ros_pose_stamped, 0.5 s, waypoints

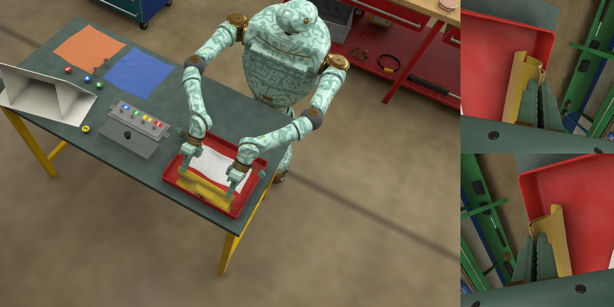R 771 -123 945, 62 0 -78, -78 1 -62, 3. L 778 91 940, 62 1 -79, 79 -1 62, 3. Base. Camera 1377 269 2271, -49 -17 -85, -46 88 9
right_pose: {position: {x: 0.7708, y: -0.1233, z: 0.9451}, orientation: {x: -0.664, y: 0.671, z: -0.233, w: 0.234}}
right_gripper: {position: 0.0032}
left_pose: {position: {x: 0.7775, y: 0.0910, z: 0.9401}, orientation: {x: 0.671, y: 0.665, z: 0.234, w: 0.228}}
left_gripper: {position: 0.0032}
base: {forward: 0.0000, left: 0.0000, turn_left: 0.000}

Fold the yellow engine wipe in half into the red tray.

right_pose: {position: {x: 0.7393, y: -0.1252, z: 0.9236}, orientation: {x: -0.666, y: 0.677, z: -0.222, w: 0.219}}
right_gripper: {position: 0.0012}
left_pose: {position: {x: 0.7476, y: 0.0930, z: 0.9187}, orientation: {x: 0.675, y: 0.671, z: 0.222, w: 0.213}}
left_gripper: {position: 0.0016}
base: {forward: 0.0000, left: -0.0002, turn_left: 0.000}
